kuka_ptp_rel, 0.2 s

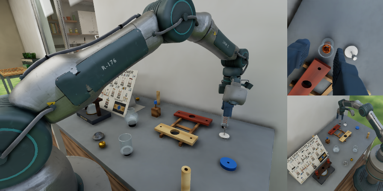R joints 26 58 58 0 64 -126, 678 -316 90, -1 0 -100, -98 -17 1, 49. Torso joints 84. Base. Camera -23 -320 423, 79 51 -34, 52 -85 -7

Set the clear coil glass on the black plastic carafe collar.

PTP_REL {A1 -0.03, A2 -0.04, A3 0.06, A4 0.00, A5 -0.02, A6 0.03}
